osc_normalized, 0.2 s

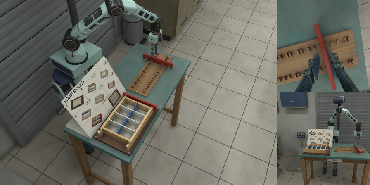R 350 438 97, -1 0 -100, -15 99 1, 24. Base. Camera 1171 -824 1395, -40 52 -76, 80 60 -1

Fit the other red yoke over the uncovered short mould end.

[0.059, 0.012, -0.061, 0.000, 0.000, 0.000, 0.65, 0.000, 0.000, 0.000]
